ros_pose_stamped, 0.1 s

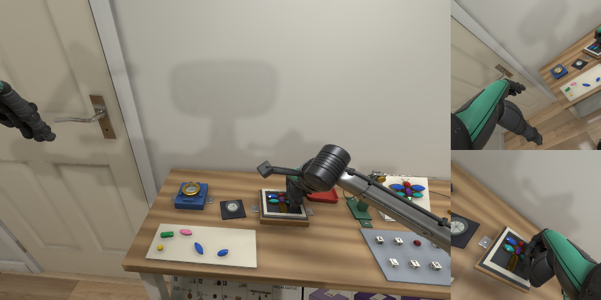R 584 -132 29, 1 0 -100, 100 -4 1, 0, tips 17 40 105, 20 52 106, 7 44 75, -10 40 66, -21 39 59. L 378 300 297, 0 0 -100, -100 0 0, 96, tips 15 12 123, 21 -106 124, 4 -106 125, -13 -107 122, -28 -104 102. Base. Camera 179 7 435, 85 7 -52, 7 -100 -1
right_pose: {position: {x: 0.5842, y: -0.1324, z: 0.0287}, orientation: {x: 0.722, y: 0.692, z: 0.004, w: 0.004}}
right_gripper: {position: 0.0000}
right_thumb: {thumb_x: 0.0170, thumb_y: 0.0402, thumb_z: 0.1049}
right_index: {index_x: 0.0196, index_y: 0.0515, index_z: 0.1064}
right_middle: {middle_x: 0.0067, middle_y: 0.0438, middle_z: 0.0747}
right_ring: {ring_x: -0.0099, ring_y: 0.0401, ring_z: 0.0658}
right_little: {little_x: -0.0214, little_y: 0.0389, little_z: 0.0595}
left_pose: {position: {x: 0.3782, y: 0.3005, z: 0.2973}, orientation: {x: -0.707, y: 0.707, z: -0.001, w: 0.000}}
left_gripper: {position: 0.0960}
left_thumb: {thumb_x: 0.0151, thumb_y: 0.0120, thumb_z: 0.1231}
left_index: {index_x: 0.0211, index_y: -0.1057, index_z: 0.1242}
left_middle: {middle_x: 0.0040, middle_y: -0.1062, middle_z: 0.1253}
left_ring: {ring_x: -0.0125, ring_y: -0.1069, ring_z: 0.1215}
left_little: {little_x: -0.0281, little_y: -0.1044, little_z: 0.1022}
base: {forward: 0.0000, left: 0.0000, turn_left: 0.000}

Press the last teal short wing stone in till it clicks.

right_pose: {position: {x: 0.5830, y: -0.1331, z: 0.0146}, orientation: {x: 0.722, y: 0.692, z: -0.001, w: 0.002}}
right_gripper: {position: 0.0003}
right_thumb: {thumb_x: 0.0181, thumb_y: 0.0419, thumb_z: 0.1047}
right_index: {index_x: 0.0195, index_y: 0.0482, index_z: 0.1061}
right_middle: {middle_x: 0.0067, middle_y: 0.0437, middle_z: 0.0722}
right_ring: {ring_x: -0.0099, ring_y: 0.0401, ring_z: 0.0628}
right_little: {little_x: -0.0204, little_y: 0.0389, little_z: 0.0565}
left_pose: {position: {x: 0.3802, y: 0.3001, z: 0.2966}, orientation: {x: -0.707, y: 0.707, z: 0.000, w: -0.001}}
